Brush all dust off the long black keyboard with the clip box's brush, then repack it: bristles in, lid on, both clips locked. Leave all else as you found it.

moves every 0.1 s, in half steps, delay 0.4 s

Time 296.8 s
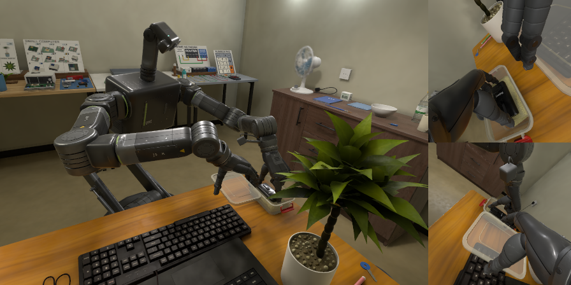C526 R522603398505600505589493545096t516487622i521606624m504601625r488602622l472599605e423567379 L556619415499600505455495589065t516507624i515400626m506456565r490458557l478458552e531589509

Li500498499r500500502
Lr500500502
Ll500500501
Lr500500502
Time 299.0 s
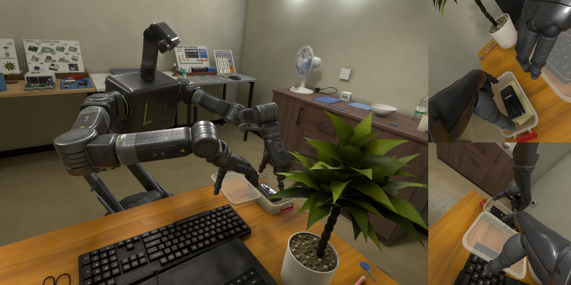C526 R522603398505600505589493545096t516487622i521606624m504601625r488602622l472599605e423567379 L556606415499600505455495589069t515512623i515399625m506456574r490460566l479461560e531582507

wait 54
Ri500499500
hold
hold
hold
hold
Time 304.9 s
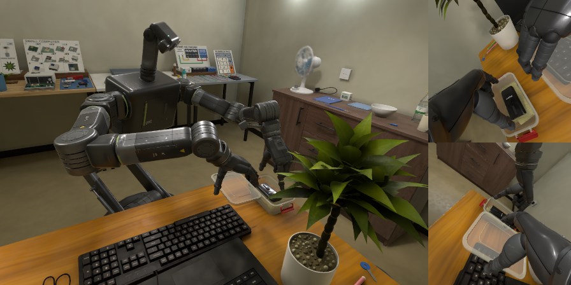C526 R522603398505600505589493545096t516487622i521606624m504601625r488602622l472599605e423567379 L556605415499600505455495589069t515512623i515399625m506456574r490460566l479461560e531582507

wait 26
Rt498507501i501498501 L497478520497510495500
Rt498511502i501495501m500492500r500495501 L494462538495518491500e522496538
Rt498512502i500494502m500492501 L493464556494526489500e531506560
Rt498516504i500489504m500486500l501497502e502496500 L490482563492532487500
Rr501494501l501496502 L489496569492536485500
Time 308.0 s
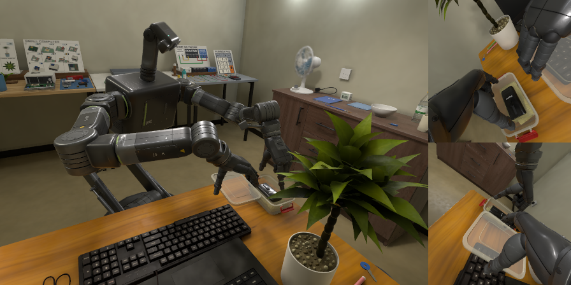C526 R522603398505600505589493545096t516487622i521606623m504601625r488602622l472599605e423567379 L556605415499600505455495589069t515512623i515399625m506456574r490460566l479461560e531582507

Rt499517504 L491496567492536485500
Ri499491503m501489500r501496501l500498501 L492498566492536485500
L490500561490536484500
L492502553490536484500
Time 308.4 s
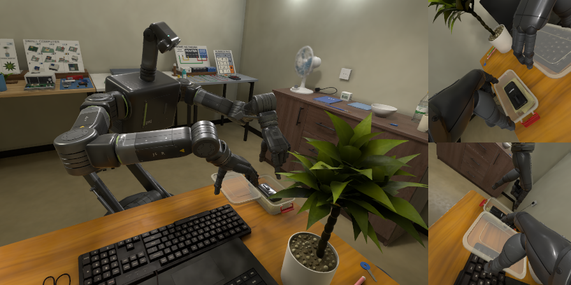C526 R522603398505600505589493545096t515488622i522605624m503601626r487602622l472599605e423567379 L555600424507600501470501595069t515512623i515399625m506456574r490460566l479461560e537584518

L493504545492536485500
L494506536492536485500
L495508530492536485500
L496508524492534485500
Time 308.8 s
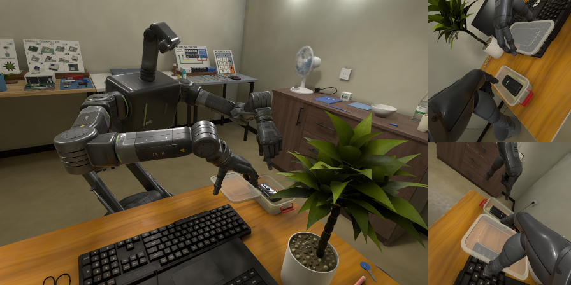C526 R522603398505600505589493545096t515485622i522604625m503599626r488600622l472597606e422566379 L553600436518598492495509599069t515512623i515399625m506456574r490460566l479461560e540589533

Rt500520505i499493502r500498500 L497510520492536485500
L497512518490536484500
R503498505 L500512514490536484500
R530500517500500498500 L498512512491534482500
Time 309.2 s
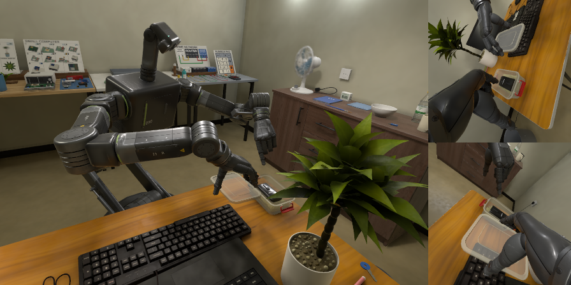C526 R522603398505600505589493545096t515485622i522604625m503599626r488600622l473596606e423566379 L553601443525595481521514597069t515512623i515399625m506456574r490460566l479461560e541593544

R558502533r501497501l499500500 L498512510493534483500
R574502544502498498500 L498516510492536485500
R576502544 L501514508492536485500
R576502542e579496539 L501514506490536484500
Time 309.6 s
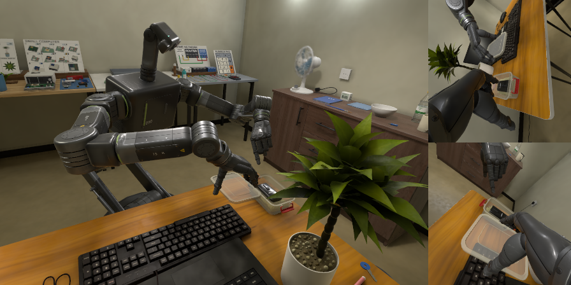C526 R522603398505600505589493545096t515484622i522604625m503599626r488600622l472596606e423566379 L552603446529590468546516587069t515512623i515399625m506456574r490460566l479461560e540597550

R574502544e578494543 L499514504491536482500
R574502544500498498500e577498549 L499516504491536482500
R570508541 L499514504493536483500
R556522531 L499514504492534485500
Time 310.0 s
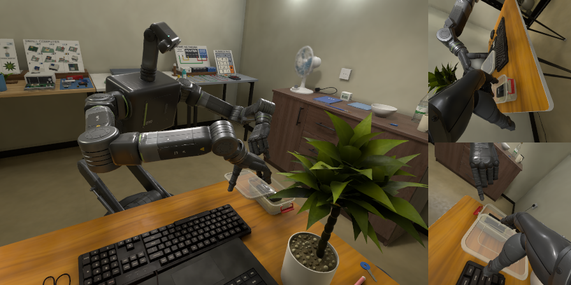C526 R535604405505600507588492546096t515484622i522604625m503599626r488600622l472597606e436567384 L553606447530585456567514573069t515512623i515399625m506456574r490460566l479461560e539599552

R537534522 L499514504492536485500
R517526511 L499516504493536483500
L500512502493534483500
R498498500i499494502r500498500l500499501 L498506502494522489500
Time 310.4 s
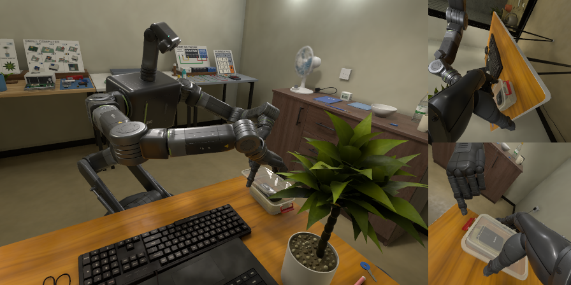C526 R551606414505600507588492547096t515484622i522604625m503599626r488600622l472597606e451567393 L553609448527578444584509553069t515512623i515399625m506456574r490460566l479461560e538601552

hold
hold
hold
hold
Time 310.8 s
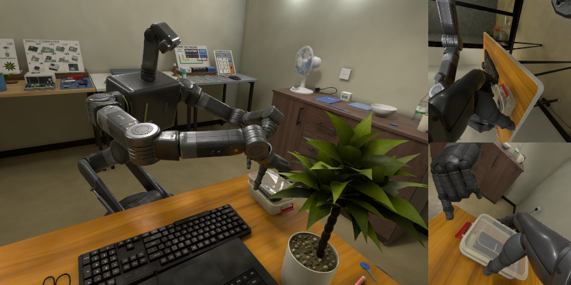C526 R556611417506600507588492547096t515484622i522604625m503599626r488600622l472597606e456569397 L553613448520572434595502531069t515512623i515399625m506456574r490460566l479461560e537602550

hold
L498498500
Rt499521505r500496501l500501500 L498498498
hold
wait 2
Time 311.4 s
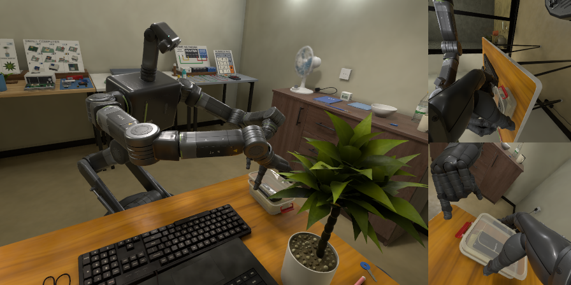C526 R556611417506600507588491547096t516484622i521604625m503599626r488600622l472595607e456569397 L553613448519571432596500527069t515512623i515399625m506456574r490460566l479461560e537602549

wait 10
Rt498521505i499494502m501489500r501497501
hold
hold
hold
hold
hold
hold
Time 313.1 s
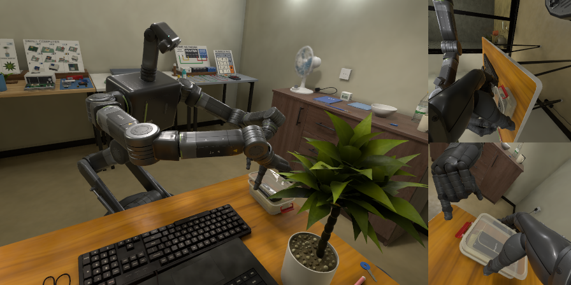C526 R556611417506600507588491547096t516485622i521605625m503600626r488601622l472596606e456569397 L553613448519571432596500527069t515512623i515399625m506456574r490460566l479461560e537602549

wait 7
Rt497521505i500495502r501498500l500499501
hold
hold
Rm501487500r500496501
hold
hold
hold
hold
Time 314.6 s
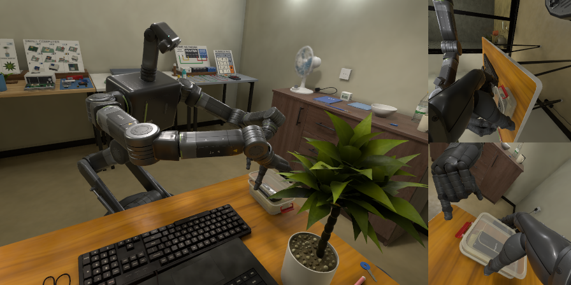C526 R556611417506600507588491547096t515485622i521606624m504600626r488602622l473595607e456569397 L553613448519571432596500527069t515512623i515399625m506456574r490460566l479461560e537602549

hold
Rt499521505i499493502r501496501l499502499
hold
hold
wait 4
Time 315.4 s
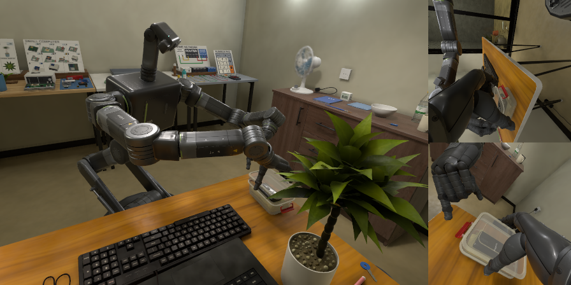C526 R556611417506600507588491547096t515485622i521605624m504600626r488602622l472594607e456569397 L553613448519571432596500527069t515512623i515399625m506456574r490460566l479461560e537602549

hold
hold
hold
hold
hold
Rt500521505i500494502r500497501
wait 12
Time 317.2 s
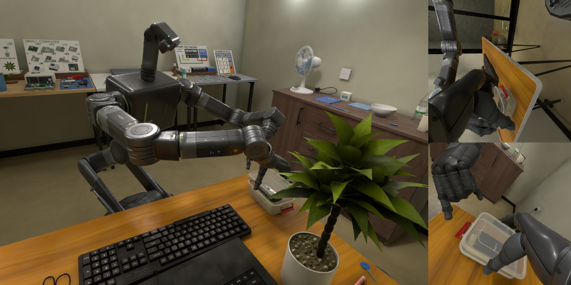C526 R556611417506600507588491547096t516486622i521606624m504601626r488602623l472595607e456569397 L553613448519571432596500527069t515512623i515399625m506456574r490460566l479461560e537602549

hold
Rt498521505
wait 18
Rt497521505i499493502r501498500l500502499
hold
hold
Rt498521505r501496501
hold
hold
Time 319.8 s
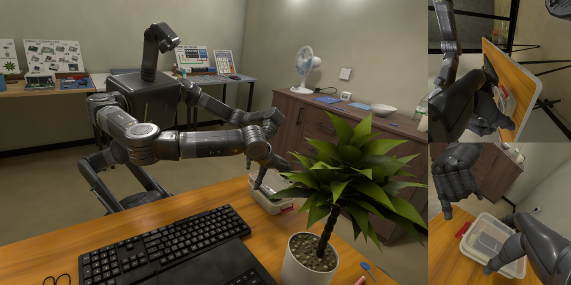C526 R556611417506600507588491547096t515485622i521606624m504601626r488602622l472595607e456569397 L553613448519571432596500527069t515512623i515399625m506456574r490460566l479461560e537602549

Rt499521505r500497501l500499500
hold
hold
Rt500521505l499503499
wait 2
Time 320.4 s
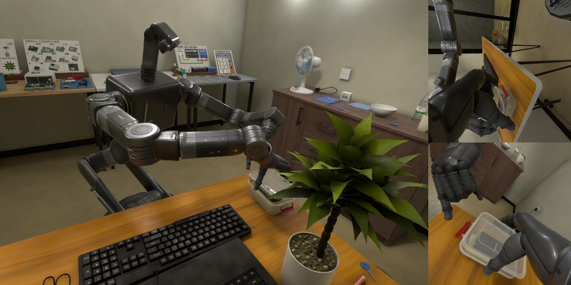C526 R556611417506600507588491547096t515485622i521606624m504601626r488602622l473594607e456569397 L553613448519571432596500527069t515512623i515399625m506456574r490460566l479461560e537602549

hold
hold
hold
hold
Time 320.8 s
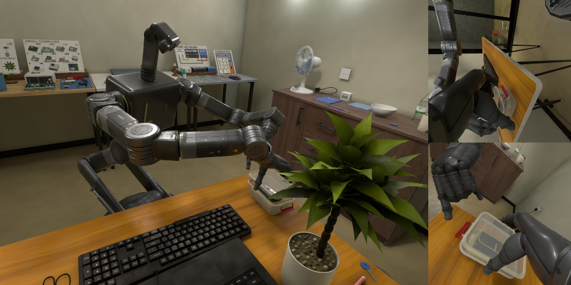C526 R556611417506600507588491547096t516486622i521606624m504601626r488602623l473595607e456569397 L553613448519571432596500527069t515512623i515399625m506456574r490460566l479461560e537602549

hold
hold
hold
hold
hold
Rt498520505l500499500
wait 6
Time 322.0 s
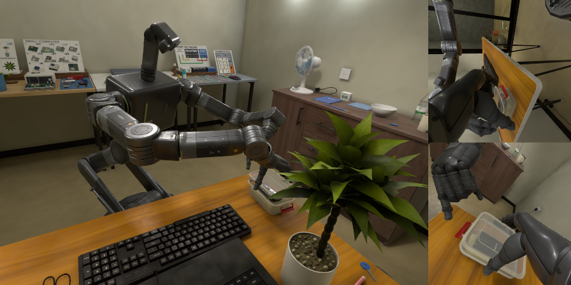C526 R556611417506600507588491547096t516485622i521606624m504601626r488602623l473595607e456569397 L553613448519571432596500527069t515512623i515399625m506456574r490460566l479461560e537602549

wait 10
Rt497521505i501494502r501498500
hold
hold
hold
Rt499520505i499493502r500496501
hold
hold
hold
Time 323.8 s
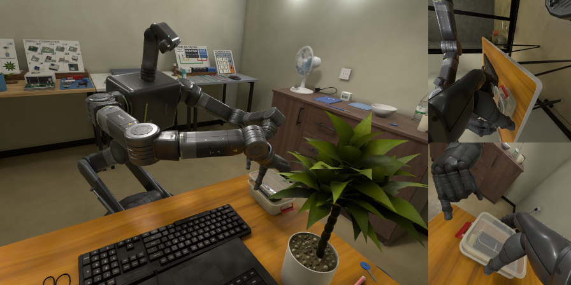C526 R556611417506600507588491547096t515486622i522606624m504601626r488603622l473595607e456569397 L553613448519571432596500527069t515512623i515399625m506456574r490460566l479461560e537602549

hold
hold
hold
hold
hold
Rt500521505
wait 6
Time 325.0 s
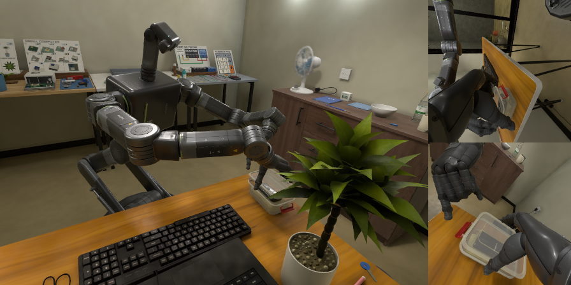C526 R556611417506600507588491547096t516486622i522606624m504601626r488602622l473595607e456569397 L553613448519571432596500527069t515512623i515399625m506456574r490460566l479461560e537602549

hold
hold
hold
hold
hold
hold
hold
Rt498519504m500486500
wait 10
Rt497518504m501486500
hold
hold
hold
hold
hold
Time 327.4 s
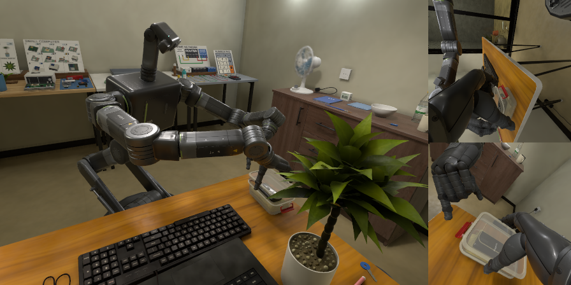C526 R556611417506600507588491547096t516487623i521606624m503601626r488602622l473595607e456569397 L553613448519571432596500527069t515512623i515399625m506456574r490460566l479461560e537602549

hold
hold
Rt500519505
hold
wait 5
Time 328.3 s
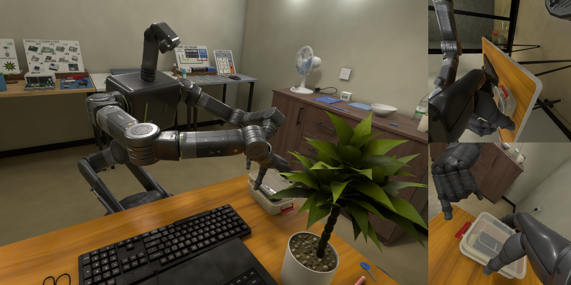C526 R556611417506600507588491547096t515485622i521606624m504601626r488602622l473595607e456569397 L553613448519571432596500527069t515512623i515399625m506456574r490460566l479461560e537602549

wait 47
Rt500519505i499494502
hold
hold
hold
hold
hold
hold
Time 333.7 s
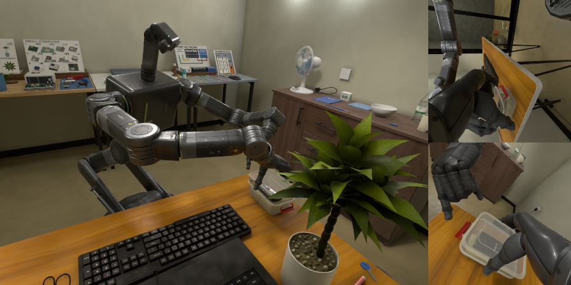C526 R556611417506600507588491547096t516485622i521606624m504601626r488602622l473595607e456569397 L553613448519571432596500527069t515512623i515399625m506456574r490460566l479461560e537602549

hold
hold
hold
Rt498519505i499494502m501487500r500498500
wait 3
Rt498519505r500497501
hold
hold
R497498504 L497498504
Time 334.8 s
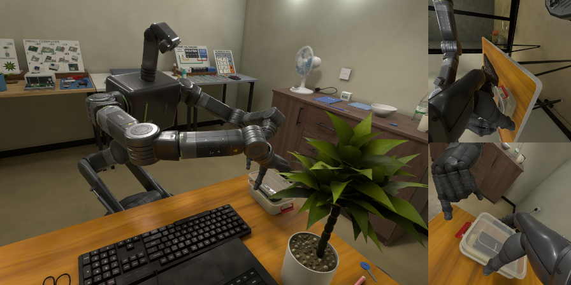C526 R556611417506600507588491547096t516485622i521606624m504601626r487602622l473595607e456569397 L553613448519571432596500527069t515512623i515399625m506456574r490460566l479461560e537602549

R497498506 L497498506 B502499500
R495498509 L497498508 B503498500
R495498509 L496498510 B504497500
R494498511 L494498513 B505496500
R494496515 L492496515 B506495500
R493496519 L491498517 B506494499
R491498521 L493498521 B507494499
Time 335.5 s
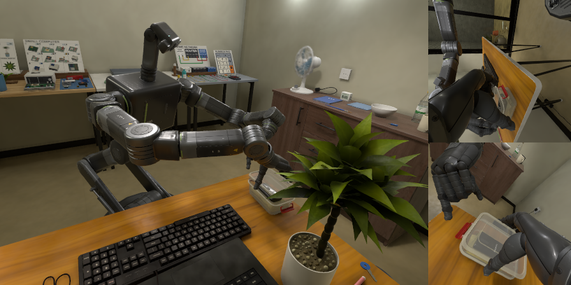C526 R556611417506600507588492547096t516485622i521606624m504601626r487602622l473595607e456569396 L553613448519571432596500527069t515512623i515399625m506456574r490460566l479461560e537603549

R490498523 L490496523 B508493500
R490498525 L492496525e500496524 B510493500
R490496527 L490498527 B510492499
R490496527 L491500529 B511491499
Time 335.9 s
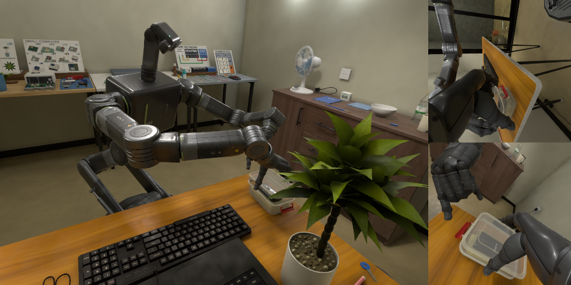C526 R556611417506600507588492547096t516485622i521606624m504601626r487602622l473595607e456569392 L553613448519571432596500527069t515512623i515399625m506456574r490460566l479461560e538603549

R489498531e500494500 L489498531 B511491499
R489496533500498498500t497519505i500494502r501498500l500499501e500492500 L489496531 B512491499
R489498535 L489498533 B512490499
R489498535 L489498535 B513490500
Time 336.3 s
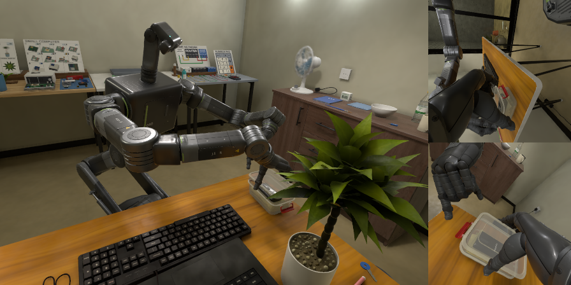C526 R556611417506600507588492547096t516485622i521606624m504601626r487602622l473595607e456569387 L553613448519571432596500527069t515512623i515399625m506456574r490460566l479461560e539603550

R487498534 L487498534 B513489500
R488496537t499519505r500496501 L488498537502498500500 B513489499
R488496537 L489498535 B513489499
R488496537 L488496537 B514489499
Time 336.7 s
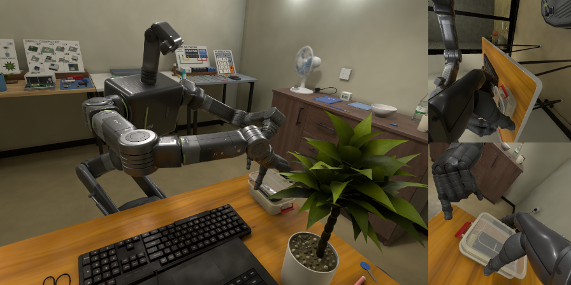C526 R556610416507600507588491547096t514485622i521606624m504601626r488602622l473595607e457567380 L553613447519571432596500527069t515512623i515399625m506456574r490460566l479461560e540603549

R488498537 L488498537 B514489499
R488500537 L487498534 B513490499
R489498535 L489498535 B512490500
R486496536t500519505r501497501 L489498535 B512490500
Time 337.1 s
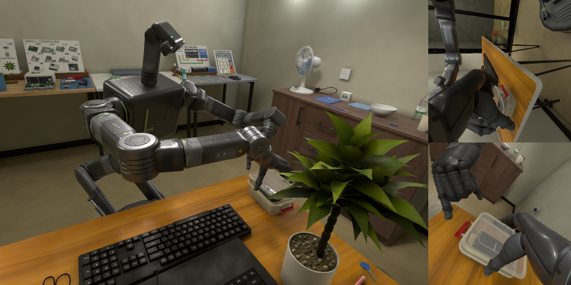C526 R556610416507600507588491547096t514485622i521606624m504601626r488602622l473595607e459567373 L553613447519571432596500528069t515512623i515399625m506456574r490460566l479461560e540603550

R487496532e505490505 L489496533 B512490499
R489498531e507490507 L489498531 B512491499
R491498529e509492507 L489498531 B512491499
R491498529m500487500r500498500l499500500 L489498529 B511491500
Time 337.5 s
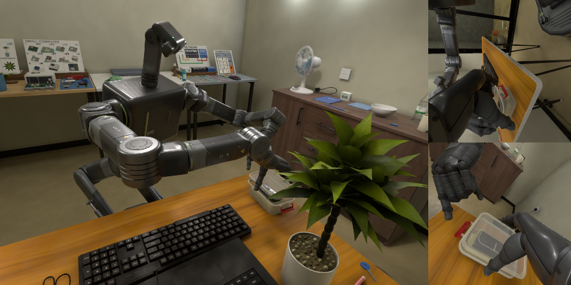C526 R556611416506600507588491547096t515485622i521606624m504601626r488602622l473595607e462566367 L553613447519571432596500527069t515512623i515399625m506456574r490460566l479461560e540603550

R490498527 L490498525 B510492500
R490496525500498500500 L490496523 B509493499
R490496523 L490498523 B508493499
R491498519 L493498519 B507494500
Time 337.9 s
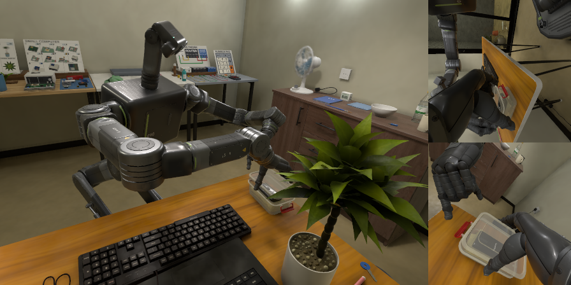C526 R556610416507600507588491546096t515485622i521606624m504601626r488602622l473594607e465564361 L553613447519571432596500527069t515512623i515399625m506456574r490460566l479461560e540601550

R491496517 L493496517 B506495500
R494498515 L494498515 B506496500
R494498513 L494498513 B505496500
R496498510 L495498509 B503497500
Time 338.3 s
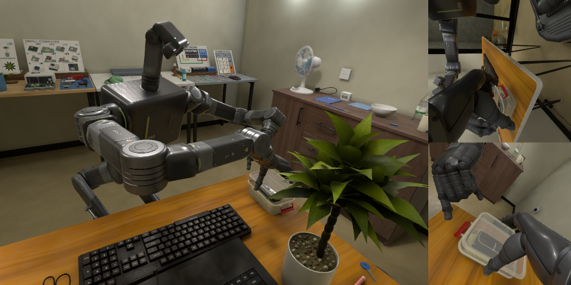C526 R556611416506600507588491547096t516485622i521606624m503601626r488602622l472594608e467563357 L553613447519571432596500527069t515512623i515399625m506456574r490460566l479461560e540599550

R495498505 L495498505 B502498499
R495496505
L498498502
hold
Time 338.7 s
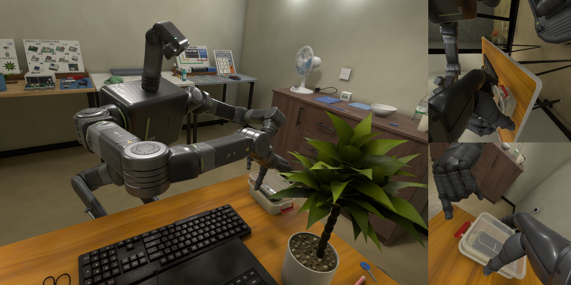C526 R556611416506600507588491547096t516485622i521606624m503601626r488602622l472594608e469563355 L553613447519571432596500527069t515512623i515399625m506456574r490460566l479461560e539598550

hold
L498496500
hold
hold
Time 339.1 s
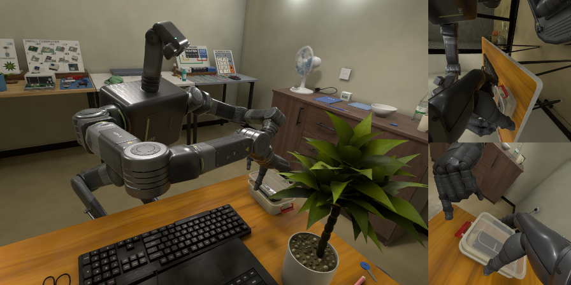C526 R556611416506600507588491547096t516485622i521606624m503601626r488602622l472594608e469562354 L553613447519571432596500527069t515512623i515399625m506456574r490460566l479461560e539598550

hold
hold
hold
Rt498519505m501487500r500497501l501501500
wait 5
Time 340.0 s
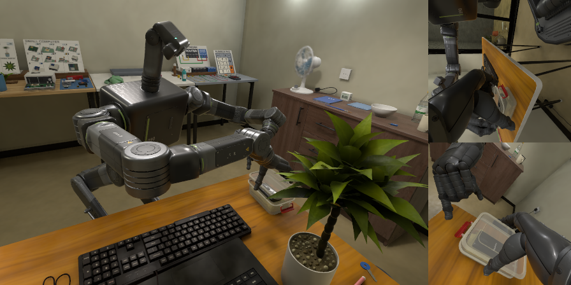C526 R556611416506600507588491547096t515485622i521606624m503601626r488602622l473594607e469563354 L553613447519571432596500527069t515512623i515399625m506456574r490460566l479461560e539598550

hold
hold
hold
hold
hold
hold
hold
Rt499519505r500498500l499499500
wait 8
Ri499494502r501497501l500499501
hold
hold
hold
hold
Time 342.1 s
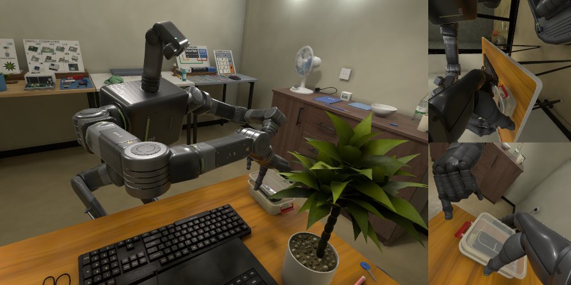C526 R556610416506600507588491547096t515485622i521606624m503601626r487602622l472595607e469562354 L553613447519571432596500527069t515512623i515399625m506456574r490460566l479461560e539598550

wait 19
Rt498519505i500494502r500498500l501499500
hold
hold
hold
hold
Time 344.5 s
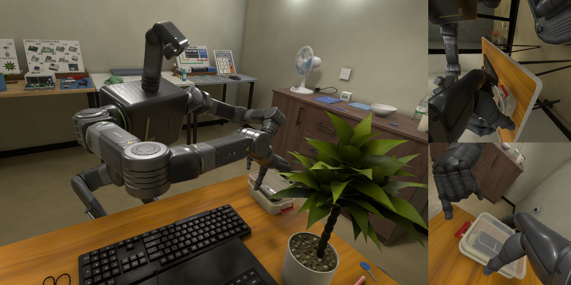C526 R556610416506600507588491547096t515485622i521606624m503601626r488602622l472594607e469562354 L553613447519571432596500527069t515512623i515399625m506456574r490460566l479461560e539598550

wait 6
Rt499519505r500497501l499499501
hold
hold
hold
hold
hold
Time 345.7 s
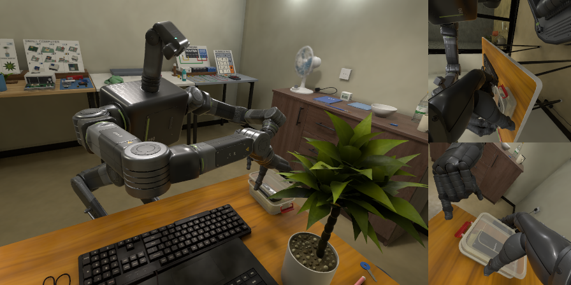C526 R556610416506600507588491547096t515485622i521606624m503601626r487602622l473594607e469562354 L553613447519571432596500527069t515512623i515399625m506456574r490460566l479461560e539598550

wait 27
Rt498519505i499494502r501498500l501499500
hold
hold
hold
hold
hold
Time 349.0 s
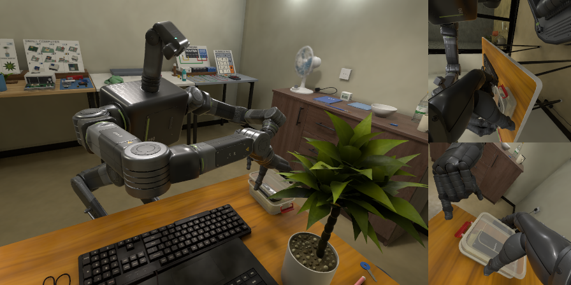C526 R556610416506600507588491547096t515485622i521606624m503601626r488602622l473594608e469562354 L553613447519571432596500527069t515512623i515399625m506456574r490460566l479461560e539598550

R490504500504498499500 Lt500492501i500502500
R483512503507498497500 Lt500487501i500507500
R486514502505498497500 Lt500485501i500509500
R492510501 Lt500487500
R498506500 Lt500494500i500508499
R498504498 Lt500493500i500503500
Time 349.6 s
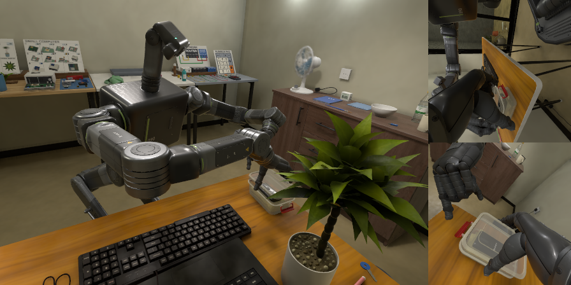C526 R556611416507599508588491547096t515485622i521606624m503601626r488602622l473594607e468563354 L553613447519571432596500527067t515510623i515400626m506456574r490460566l479461560e539598550

R501500494 Li500504500
R502500488 Lt500498500
R504498490 Lt500494500i500507500m500500499r500500499l500500499
Lt500499500i500503500m500500501r499500500l501500500
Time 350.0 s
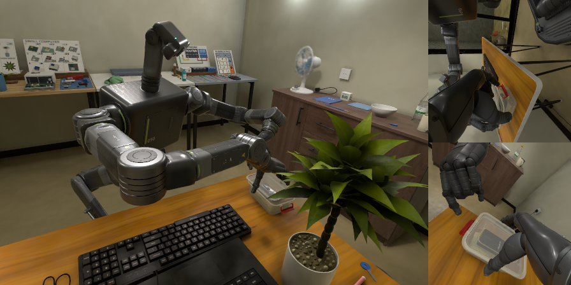C526 R554613417508599510587488548096t515485622i521606624m503601626r488602622l473594607e467565353 L553613447519571432596500527045t515494624i515411626m506456574r490460566l479461560e539598550

R504498503 Lt500495500i500505500m500500499r500500499
R505498505502500500500t499519505i500494502r500497501l499499501 Lt500502500i500499500m500500501r500500501l500500501
R506502503501500504500
R502506500503500507500
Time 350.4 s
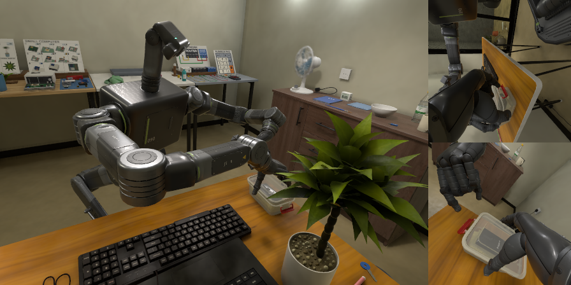C526 R555614415508599510587488548096t515485622i521606624m503601626r488602622l473594607e467566352 L553613447519571432596500527039t516490624i515415626m506456574r490460566l479461559e539598550

R500508500503500509500
R498506500501500506500
R498502500501500504500
hold
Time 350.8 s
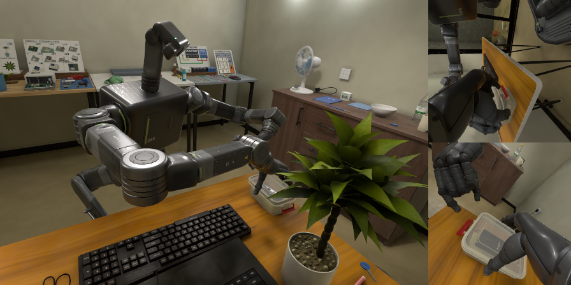C526 R557614416507599511587489548096t515485622i521606624m503601626r488602622l472594607e468566354 L553613447519571432596500527036t516488624i515418626m506457574r490460566l479461560e539598550

hold
R496504499500500500500t499523505i500492502m501486499
R496506499t499530506i499489504m501483500
R496508499t499531505i499488503r500496501
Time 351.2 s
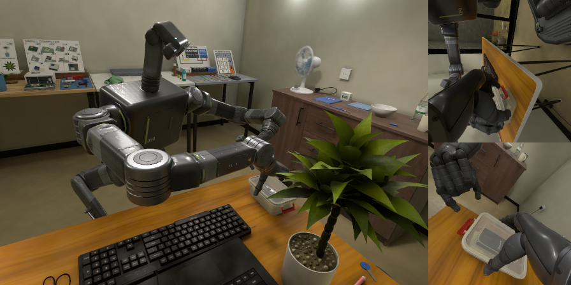C526 R557616416502599512588493548096t515485622i521606624m503601626r487602622l472594608e469567355 L553613447519571432596500527038t516489624i515417626m506456575r490460566l478461560e539598550

R498510500
hold
Rt499530505
R496502499
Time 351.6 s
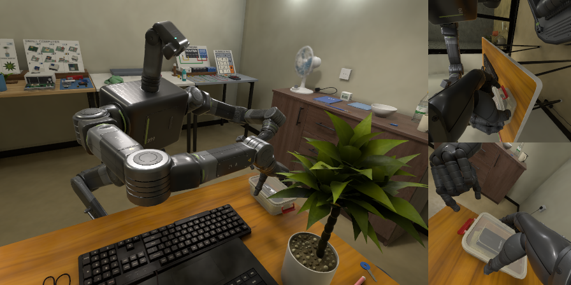C526 R557616416502599512588492548096t515486622i521606624m503601626r487602622l472594607e469568355 L553613447519571432596500527038t516489624i515417626m506456575r490460566l478461560e539598550

R496494499
R496488499
R496482499
R496482499
hold
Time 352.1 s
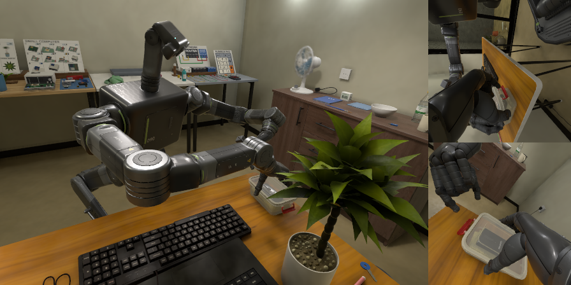C526 R557616416503599512588492548096t515486622i521606624m503600626r487601623l472594608e469568355 L553613447519571432596500527038t516489624i515417626m506456575r490460566l478461560e539598550

hold
hold
hold
R489496517 L483506516
